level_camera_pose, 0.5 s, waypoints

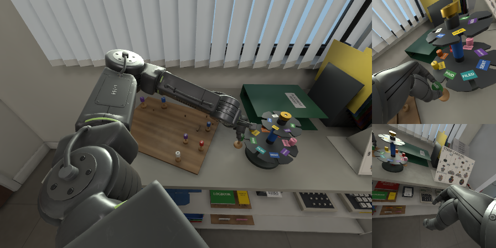R 476 351 -65, -22 96 15, 56 0 83, 26, tips 13 13 104, 13 66 106, 5 37 62, -8 34 56, -18 33 50. L 210 446 386, 21 97 -14, -55 0 -83, 9, tips 12 -24 105, 13 -54 106, 6 -37 56, -8 -34 50, -18 -34 46. Base. Head 49 45. Camera 554, 0 70 71, 100 0 0
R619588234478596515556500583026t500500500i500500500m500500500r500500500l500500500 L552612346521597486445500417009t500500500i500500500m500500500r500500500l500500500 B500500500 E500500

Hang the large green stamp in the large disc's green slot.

R619588234478596515556500583025 L560612346523596486445501417000t501492498i501509498 E499500
